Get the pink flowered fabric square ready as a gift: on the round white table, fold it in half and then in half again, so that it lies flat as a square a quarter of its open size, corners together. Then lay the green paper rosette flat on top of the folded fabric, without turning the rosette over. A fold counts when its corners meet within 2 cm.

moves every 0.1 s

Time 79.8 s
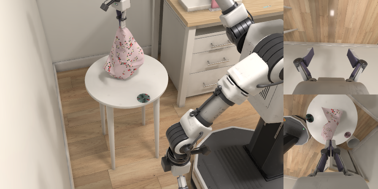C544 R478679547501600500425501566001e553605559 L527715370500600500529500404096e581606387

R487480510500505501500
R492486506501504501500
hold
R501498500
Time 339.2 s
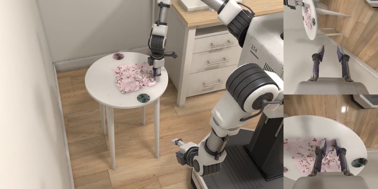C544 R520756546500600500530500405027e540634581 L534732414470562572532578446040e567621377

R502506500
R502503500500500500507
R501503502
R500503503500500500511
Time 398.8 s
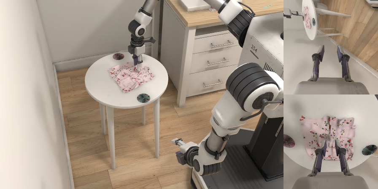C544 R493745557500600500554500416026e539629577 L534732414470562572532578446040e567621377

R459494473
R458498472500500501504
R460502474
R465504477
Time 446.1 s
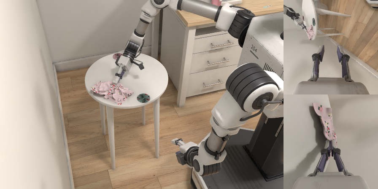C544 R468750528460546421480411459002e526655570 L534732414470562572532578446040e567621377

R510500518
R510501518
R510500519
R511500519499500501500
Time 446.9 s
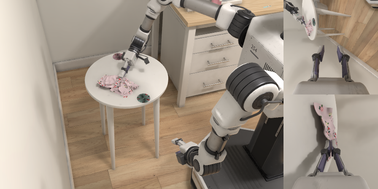C544 R475751541459544420480410461002e533657580 L534732414470562572532578446040e567621377

hold
hold
R505499508
R509499517
R511499522
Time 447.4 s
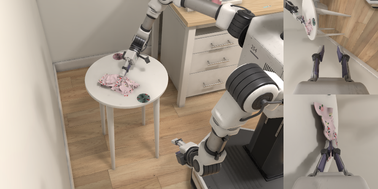C544 R476751544459544420480410461002e535657583 L534732414471562572532578446040e567621377

R511499522
R511500521
R511501521
R511501521
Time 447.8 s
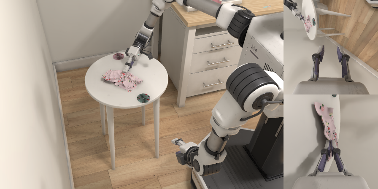C544 R480752552459544420480410461002e540659589 L534732414470562572532578446040e567621377

R511501521
R510501520
R510502518
R509502516
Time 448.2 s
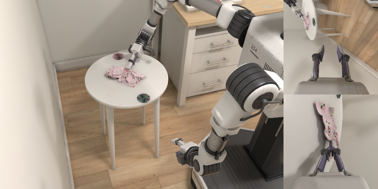C544 R484753560459544420480410461002e544660594 L534732414470562572532578446040e567621377

R508502515
R507503512
R506503510
hold
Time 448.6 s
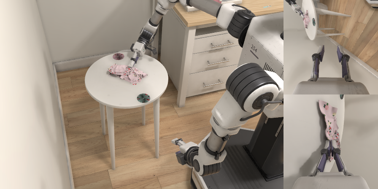C544 R487754566459544420480410461002e546662595 L534732414470562572532578446040e567621377

R502500502
hold
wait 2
R500494498500500500512
R500492497
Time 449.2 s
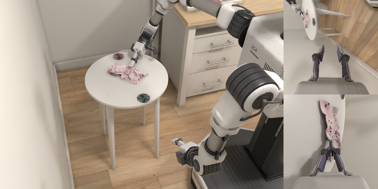C544 R487754567459544420480410461002e546662595 L534732414470562572532578446040e567621377

R500493497
R501496499
R503497503
R505496507
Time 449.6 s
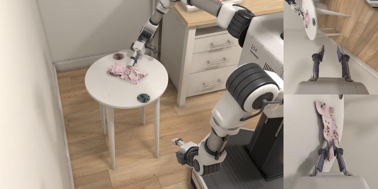C544 R487753566459544420480410461014e548662597 L534732414470562572532578446040e567621377

R506494509
R506493509500500500503
R505489507
R503486504501500500504
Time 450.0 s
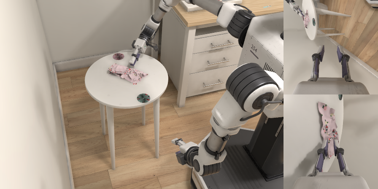C544 R489751570460544420480410461017e553661600 L534732414470562572532578446040e567621377

R500483499
R498481495502500499500
R497480491503500498500
R496480488505500497504
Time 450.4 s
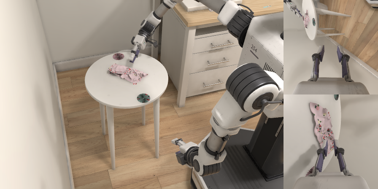C544 R487744569460547421479412459018e561660606 L534732414471562572532578446040e567621377

R495483484509500495500
R493486480512500494500
R494488479515500493500
R496489480517500492500
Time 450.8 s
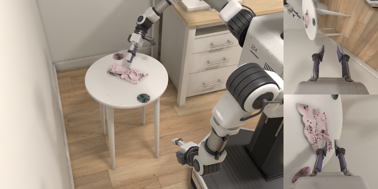C544 R484739562464561429472421446022e565657608 L534732414470562572532578446040e567621377

R499490483518500491500
R501492486518500491500
R503494489518500491500
R503495491517500492500
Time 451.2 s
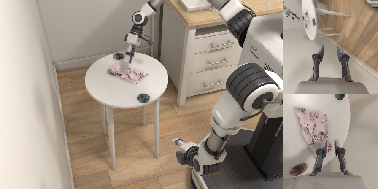C544 R483737556472578444464437431022e559645602 L534732414470562572532578446040e567621377

R503496492517500492500
R503496492518500491500
R503496493518500491500
R503496493518500491500
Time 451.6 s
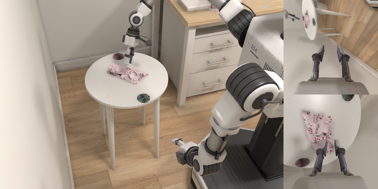C544 R484736553483593467458463417022e549633590 L534732414470562572532578446040e567621377

R503497493517500491500
R502497493517500491500
R502498494518500491500
R502498494517500492500
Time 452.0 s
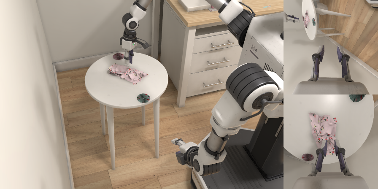C544 R484735550494599487455486412022e539624573 L534732414470563572532578446040e567621378

R502498496511500495500
hold
hold
hold
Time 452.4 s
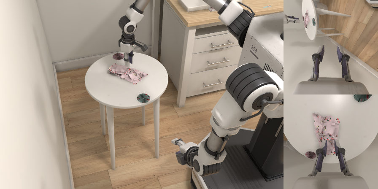C544 R484735549500600500455500411022e535622565 L534732414470562572532578446040e567621378

R501499499500500500500
R501499499
R494500506500500500512
R481501519
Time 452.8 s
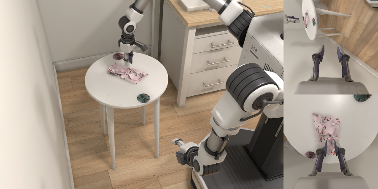C544 R483735550500600500455500411023e535623565 L534732414470562572532578446040e567621377

R469506528500500500521
R465512531
R468519526
R473526520
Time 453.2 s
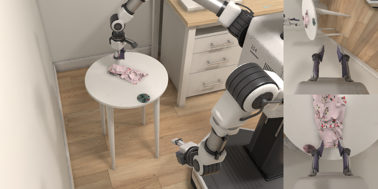C544 R471740561501600500455500411044e529632563 L534732414470563572532578446040e567621378

R480530514
R489530507
R497525503501500501503
R501520500
